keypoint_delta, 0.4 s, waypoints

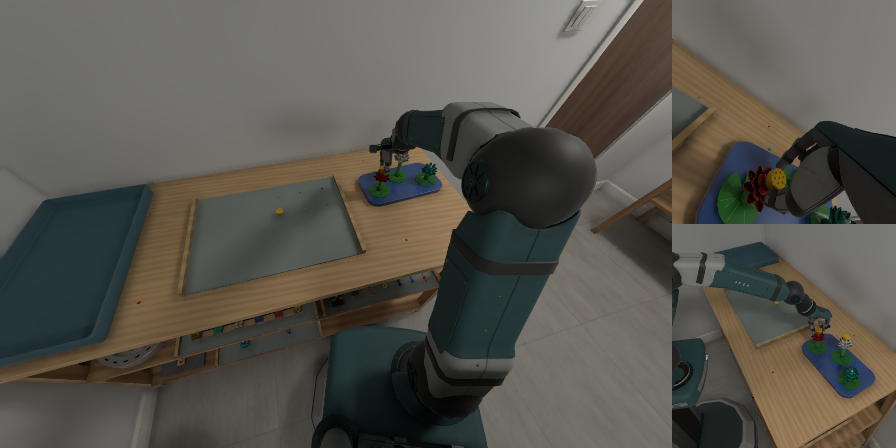R 164 489 612, 0 100 0, -1 0 100, 15, tips 13 26 125, 18 67 125, 7 45 70. Camera 615, 0 80 61, 100 0 0

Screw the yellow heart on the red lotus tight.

R500500500500500515500500485t493514499i509487498m500500499
